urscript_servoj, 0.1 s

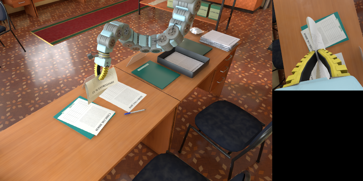R joints -1 15 30 25 65 -39 7, 721 -158 997, 39 2 -92, 5 -100 0, 0. Torso joints 224. Base. Camera 1270 629 1712, -56 -51 -65, -67 74 -1
servoj([-0.0100, 0.2633, 0.5262, 0.4300, 1.1319, -0.6745, 0.1180])
rq_move(254)
set_torso([0.224])
set_base([0.000, 0.000, 0.0000])

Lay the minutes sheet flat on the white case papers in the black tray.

servoj([-0.0081, 0.2626, 0.5258, 0.4313, 1.1346, -0.6742, 0.1223])
set_base([-0.061, 0.001, -0.0019])
